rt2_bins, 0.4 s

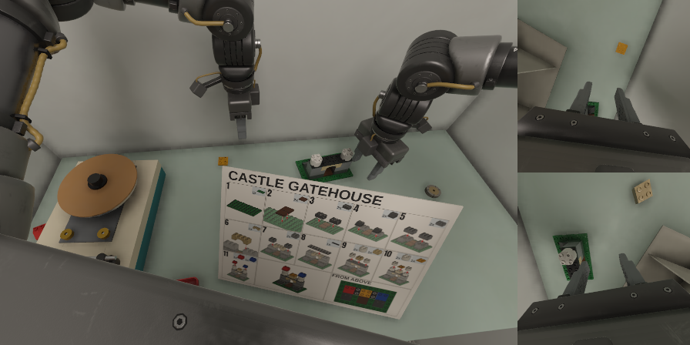R 541 -169 125, 0 0 -100, -81 -58 0, 55. L 539 159 195, 0 0 -100, 94 33 0, 42. Base. Camera 120 16 625, 56 13 -82, 23 -97 0

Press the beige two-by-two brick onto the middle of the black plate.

0 114 65 100 128 128 153 128 128 128 128 128 128 128 157 128 128 128
